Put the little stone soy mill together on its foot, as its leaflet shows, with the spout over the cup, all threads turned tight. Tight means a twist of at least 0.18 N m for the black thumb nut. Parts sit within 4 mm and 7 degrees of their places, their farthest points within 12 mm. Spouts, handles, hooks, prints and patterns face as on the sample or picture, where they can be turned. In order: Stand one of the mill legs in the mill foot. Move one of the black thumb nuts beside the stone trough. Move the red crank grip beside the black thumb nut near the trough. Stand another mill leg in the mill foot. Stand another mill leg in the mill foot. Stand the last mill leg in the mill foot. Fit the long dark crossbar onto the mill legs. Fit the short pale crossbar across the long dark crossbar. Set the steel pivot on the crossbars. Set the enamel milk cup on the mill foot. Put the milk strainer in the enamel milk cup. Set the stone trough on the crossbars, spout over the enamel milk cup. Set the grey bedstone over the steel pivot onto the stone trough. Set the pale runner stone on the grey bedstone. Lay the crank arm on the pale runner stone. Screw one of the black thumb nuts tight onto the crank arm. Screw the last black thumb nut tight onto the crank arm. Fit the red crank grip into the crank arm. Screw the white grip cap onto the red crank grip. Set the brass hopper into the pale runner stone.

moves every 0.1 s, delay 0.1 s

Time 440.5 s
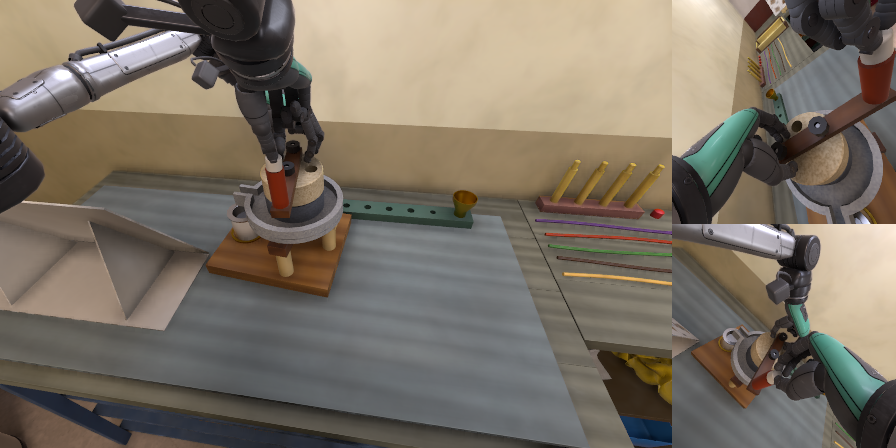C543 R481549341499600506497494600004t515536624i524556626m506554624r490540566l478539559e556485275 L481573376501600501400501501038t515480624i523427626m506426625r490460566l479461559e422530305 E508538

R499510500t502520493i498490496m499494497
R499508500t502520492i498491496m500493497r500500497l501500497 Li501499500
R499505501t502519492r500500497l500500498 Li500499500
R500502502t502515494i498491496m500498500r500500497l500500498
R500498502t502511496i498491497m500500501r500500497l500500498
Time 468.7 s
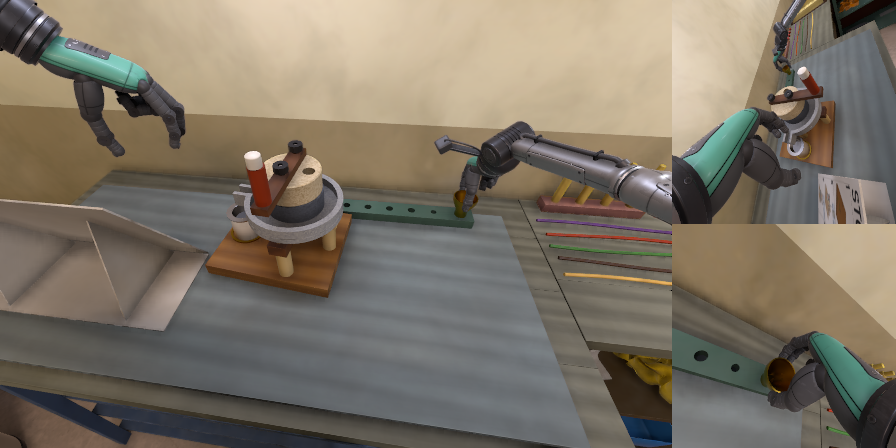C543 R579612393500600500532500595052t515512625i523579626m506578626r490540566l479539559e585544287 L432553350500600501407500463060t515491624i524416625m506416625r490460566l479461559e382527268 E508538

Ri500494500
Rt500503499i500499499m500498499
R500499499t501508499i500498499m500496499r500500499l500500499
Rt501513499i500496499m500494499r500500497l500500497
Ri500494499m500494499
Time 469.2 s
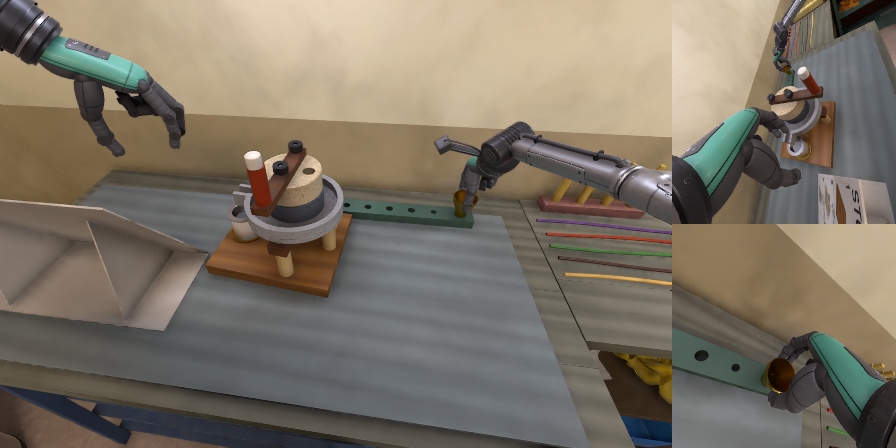C543 R579612392500600500532500595050t515512624i524577625m506577625r490540565l479540559e585544287 L432553350500600501407500463060t515491624i524416625m506416625r490460566l479461559e382527268 E508538

Rt501512499i499492499m500493498r500500497
Rr500500497l501501498
R500494500l501501498
R500489500m500494499r500500497l501501498
R500482500r500500497l500500498
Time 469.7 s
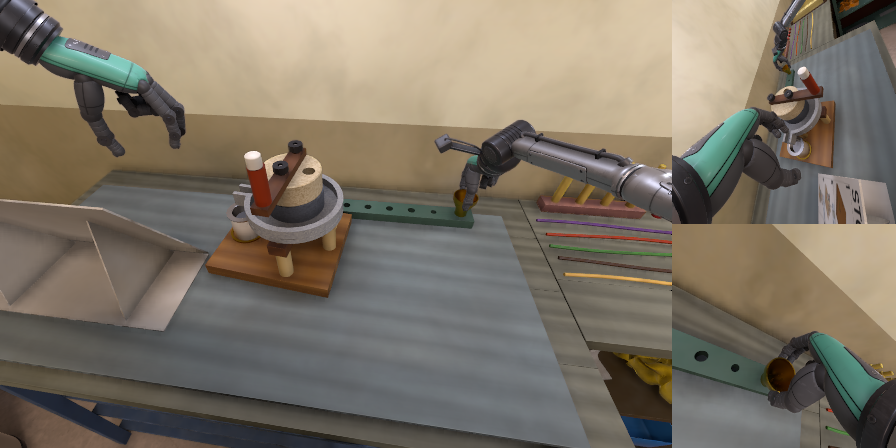C543 R579611392500600500532500595048t515513624i524576625m506576625r490540561l479540555e585544287 L432553350500600501407500463060t515491624i524416625m506416625r490460566l479461559e382527268 E508538

R498477499
R494471498r500501497l500500498
R488467496e506480498
R476466493e504477498
R463467489r499501499l500501499
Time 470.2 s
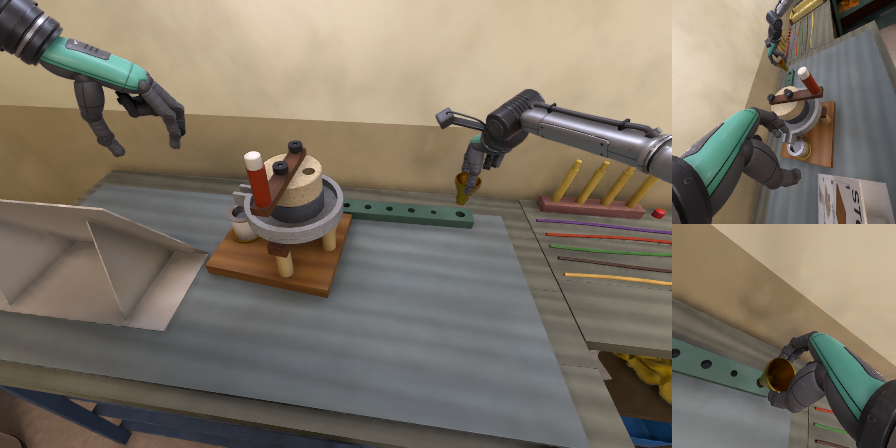C543 R576597392499600500532500595048t515513624i524576625m506576625r490541557l479541552e588537286 L432553350500600501407500463060t515491624i524416625m506416625r490460566l479461559e382527268 E508538

R456471487
R455473487
R454474487t500512499r500502499
R454473487e487483504
R454472487e484481504
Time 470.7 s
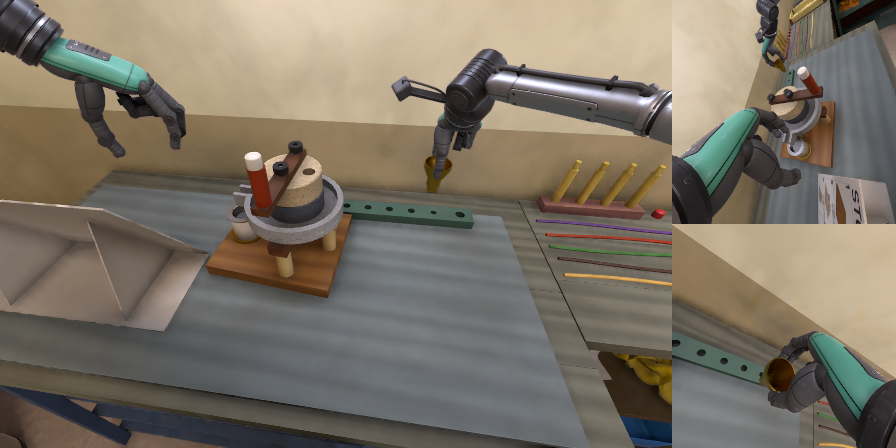C543 R552583385499600500532500595049t515513624i523576625m506576625r490542556l478542552e587528287 L432553350500600501407500463060t515491624i524416625m506416625r490460566l479461559e382527268 E508538

R454473487499500500500
R455472487
R455472487
R455472487
R454472487e472485503 Le500500499
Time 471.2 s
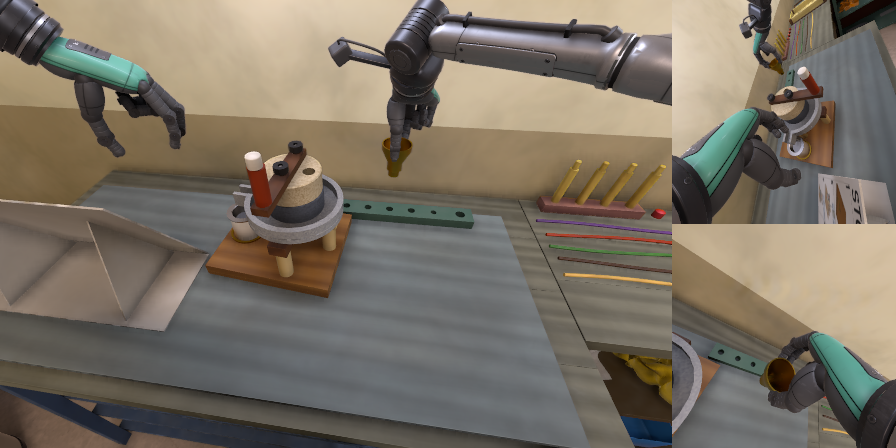C543 R531570379499600500532501595049t515513624i523576625m506576625r490543556l478542551e577519289 L432553350500600501407500463060t515491624i524416625m506416625r490460566l479461559e382527268 E508538

R455472487e470484502
R454473486e468486501
R453477486e466491501
R453484487e465498501
R458495488e468505503
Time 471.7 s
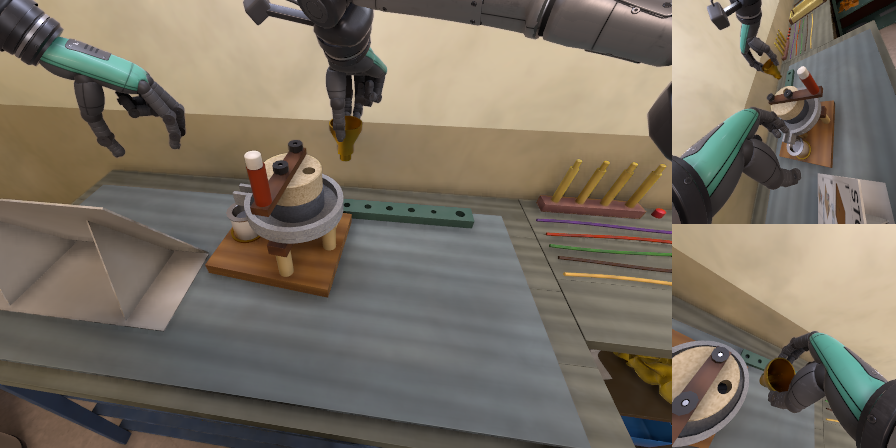C543 R507556372499600499532501595049t515513624i523576625m506576625r490543556l478542551e561513290 L432553350500600500407500463060t515491624i524416625m506416625r490460566l479461559e382527268 E508538

R465506490
R476510493
R485508496
R494505498e496507502
R498501499
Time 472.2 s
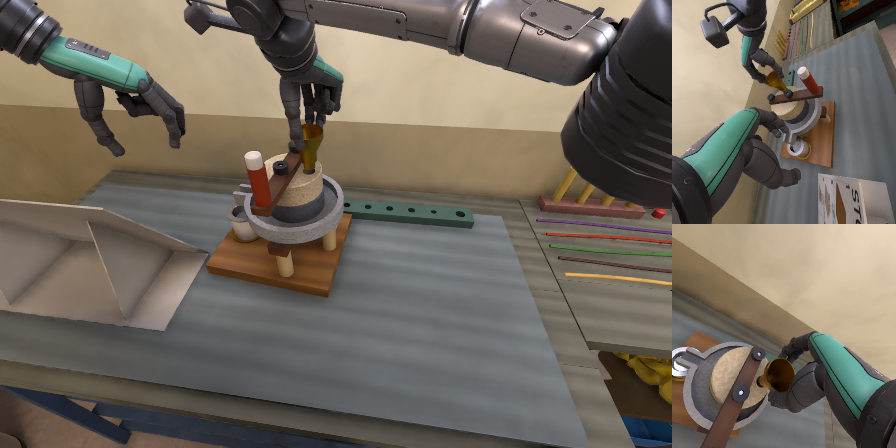C543 R490558368500600499532501595049t515513624i523576625m506576625r490543556l478542551e549515290 L432553350500600501407500463060t515491624i524416625m506416625r490460566l479461559e382527268 E508538

hold
hold
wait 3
R501502500499500500500
R501504500t502513499l500500499
R501505500
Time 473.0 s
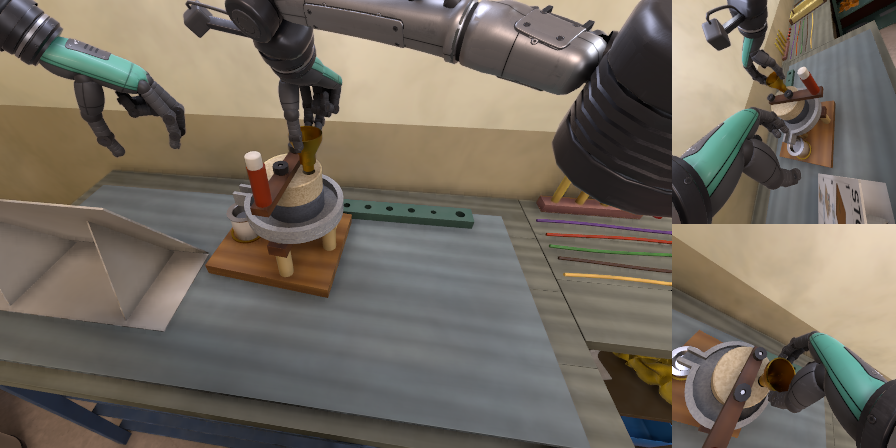C543 R490558368499600499532501595049t515513624i523576625m506576625r490543556l478542551e549517291 L432553350500600501407500463060t515491624i524416625m506416625r490460566l479461559e382527268 E508538

R500505500
R500504500
R500504500
R501504500
R501505500
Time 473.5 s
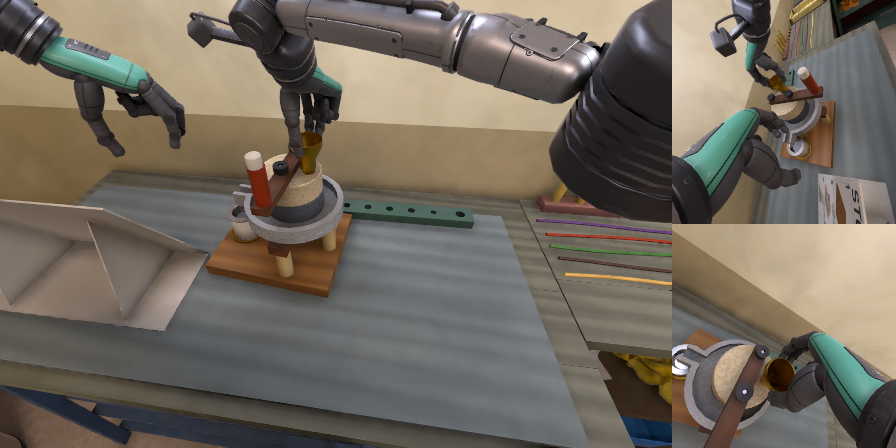C543 R490561368499600498532502595048t515513624i523576625m506576625r490543556l478542551e549518291 L432553350500600501407500463060t515491624i524416625m506416625r490460566l479461559e382527268 E508538

R500505500
R500504500
hold
hold
hold
Rt500513499
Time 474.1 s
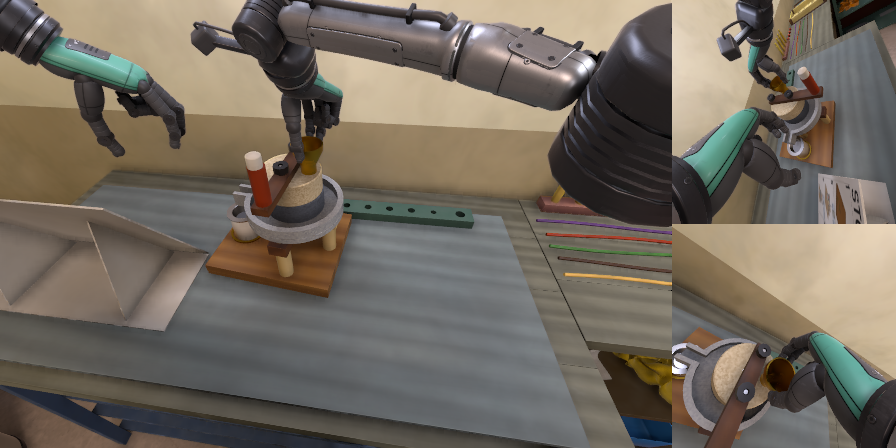C543 R490563368499600498532502595048t516512624i523576625m506576625r490543556l478542551e550519292 L432553350500600501407500463060t515491624i524416625m506416625r490460566l479461559e382527268 E508538

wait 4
R500501499
hold
hold
Rt500510499i500495500m500495499
R500500500t500503500i500498500m500498500
Rt500499500i500501500m500501500
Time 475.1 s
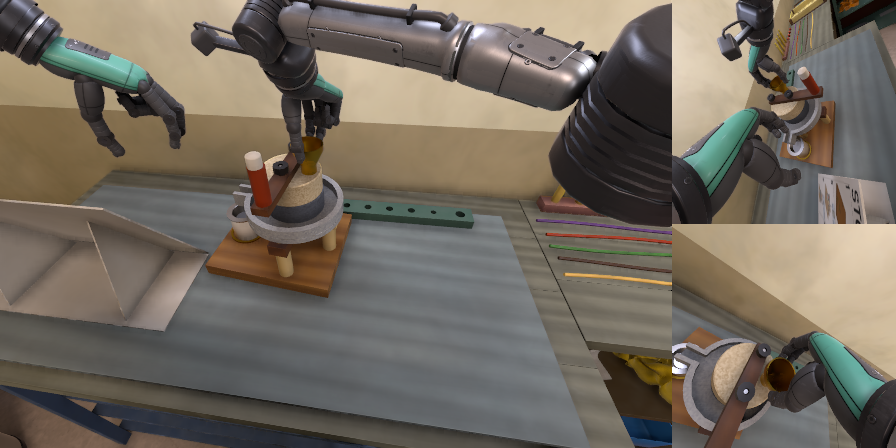C543 R490563368499600498532502595049t515513624i524576625m506576625r490543556l478542551e550519292 L432553350500600501407500463060t515491624i524416625m506416625r490460566l479461559e382527268 E508538

R500499500t500499500m500501500
Rt500498500i500502500m500502500
R500497500t500498500i500503500m500503500
R501491499t500495500i500507500m500507500r500499501l500499501
R502484498t500493500i500510500m500510500r500499502
R509477494t500496500r500498506l500499504
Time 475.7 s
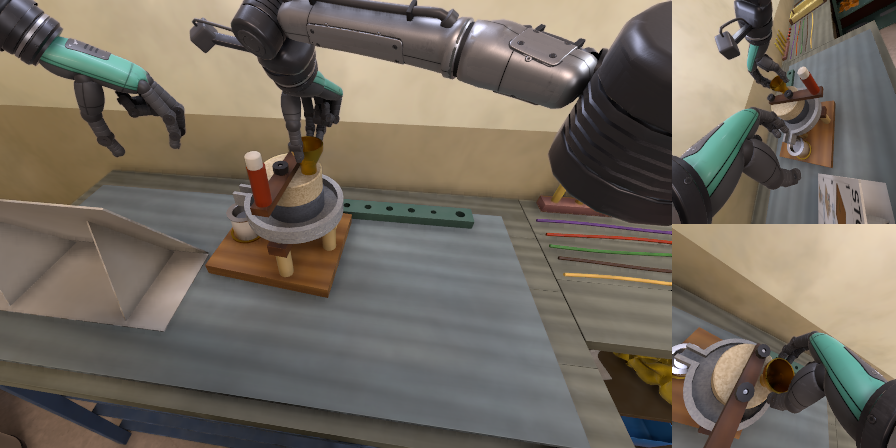C543 R490562368499600498532502595057t515509624i524580625m506580625r490543556l478541551e550519291 L432553350500600501407500463060t515491624i524416625m506416625r490460566l479461559e382527268 E508538

R518473489r500499504l501499504
R530474483r500499507l501499506e537482495
R538478478r500499505
R543484474501500500500l501499504
R542490473l500500502
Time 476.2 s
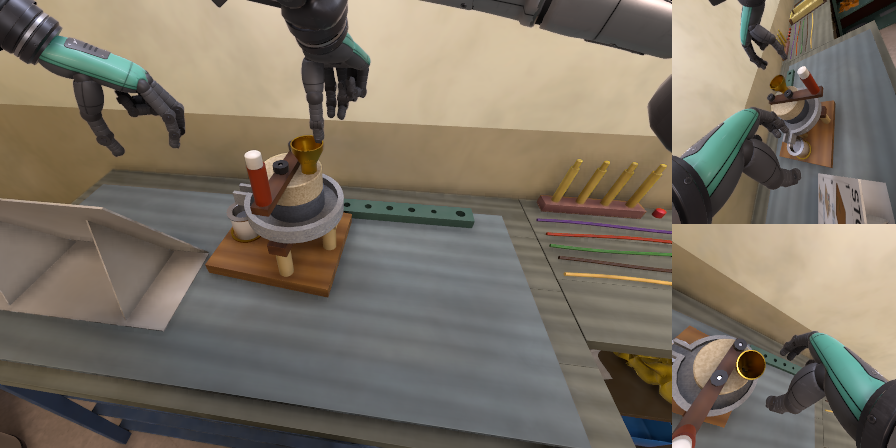C543 R501549361499600499532501595069t515505624i524588625m507588625r490541564l479539557e564511289 L432553350500600501407500463060t515491624i524416625m506416625r490460566l479461559e382527268 E508538

R537496475r500500501
R529499479e533498488
R520500485e522496490
R512501490e512497494
R506501495e506502498
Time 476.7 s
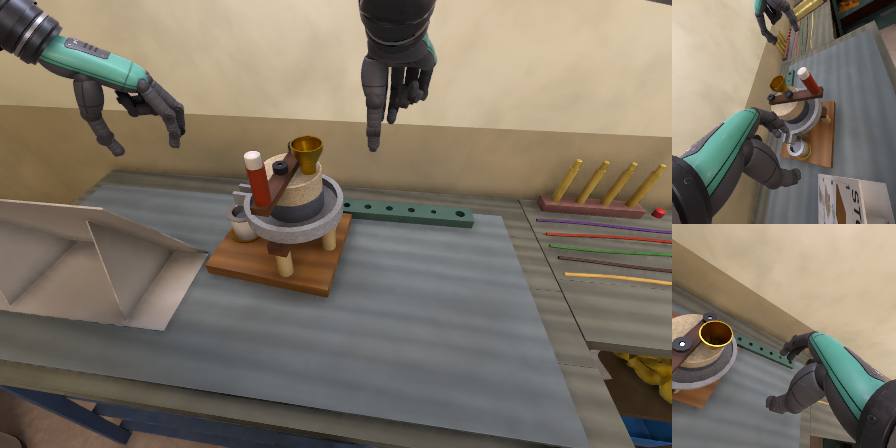C543 R517547350499600500532500595069t515505624i524588625m507588625r490540566l478539559e584510283 L432553350500600501407500463060t515491624i524416625m506416625r490460566l479461559e382527268 E508538

Re501501500
hold
hold
hold
hold
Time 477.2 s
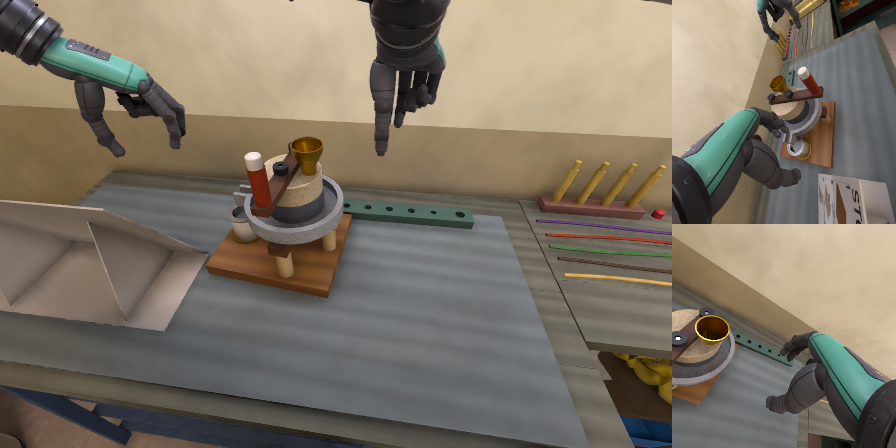C543 R520547348499600500532501595069t515505624i524588625m507588625r490540566l478539559e586510283 L432553350500600501407500463060t515491624i524416625m506416625r490460566l479461559e382527268 E508538

hold
hold
hold
hold
hold
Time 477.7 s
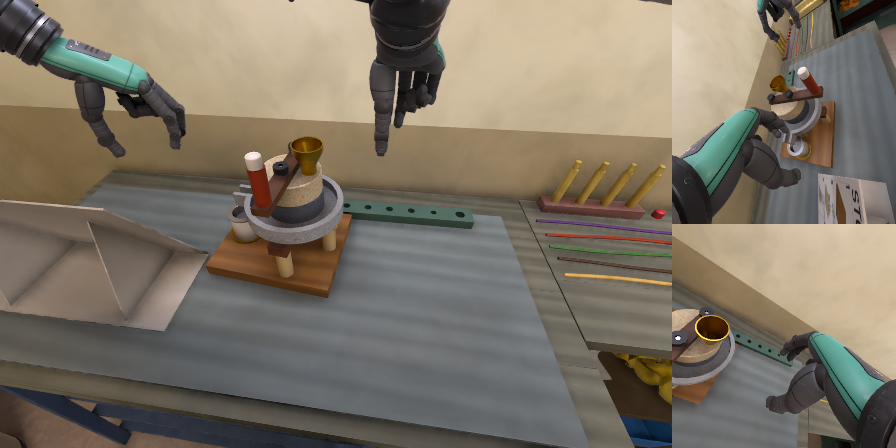C543 R520547348499600500532501595069t515505624i524588625m507588625r490540566l478539559e586510283 L432553350500600501407500463060t515491624i524416625m506416625r490460566l479461559e382527268 E508538

hold
hold
hold
hold
hold
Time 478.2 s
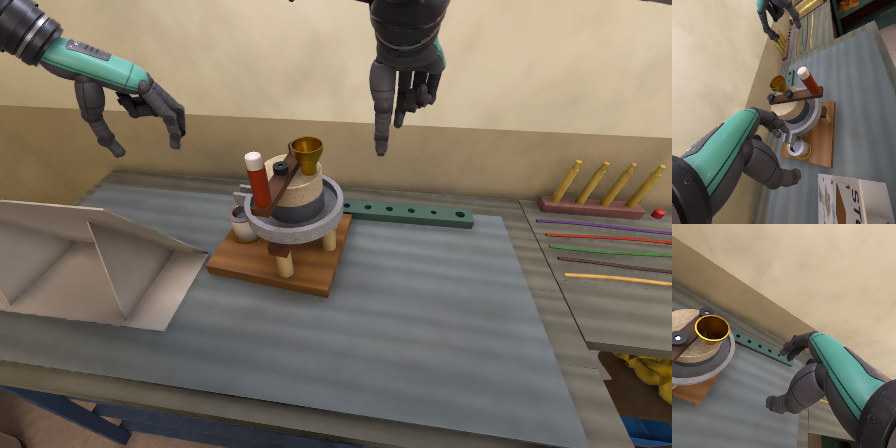C543 R520547348499600500532501595069t515505624i524588625m507588625r490540566l478539559e586510283 L432553350500600501407500463060t515491624i524416625m506416625r490460566l479461559e382527268 E508538

done
